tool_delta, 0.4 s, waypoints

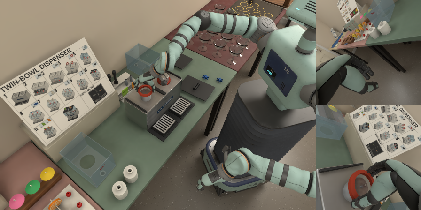R -56 796 727, 0 100 0, -99 0 14, 65, tips 13 -1 105, 20 76 105, 5 77 105. L 193 884 299, 0 100 0, 94 0 34, 15, tips 13 -25 105, 18 -53 105, 4 -53 105. Base. Camera 1807, 1 78 62, 100 -1 0

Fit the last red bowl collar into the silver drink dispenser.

R498501502500500500485t501514501i499492501m500494500 L500500500500500500499i500500500m500500500 B500500500
